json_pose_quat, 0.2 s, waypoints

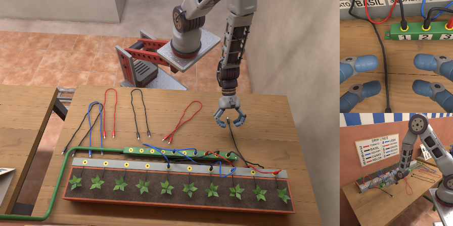R 738 -228 106, 56 -41 -72, -69 -71 -14, 40, tips 18 -28 131, 18 28 131, -18 28 131, -18 -28 131. Base. Camera 810 -717 939, -33 36 -87, 72 69 1
{"arm": {"position": [0.738, -0.228, 0.106], "rotation": [0.081, 0.849, -0.373, 0.365], "gripper": 0.040, "thumb": [0.018, -0.028, 0.131], "index": [0.018, 0.028, 0.131], "middle": [-0.018, 0.028, 0.131], "ring": [-0.018, -0.028, 0.131]}, "base": [0.000, 0.000, 0.000]}

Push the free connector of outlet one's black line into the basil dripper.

{"arm": {"position": [0.726, -0.213, 0.103], "rotation": [0.024, 0.913, -0.341, 0.223], "gripper": 0.039, "index": [0.018, 0.028, 0.130]}}
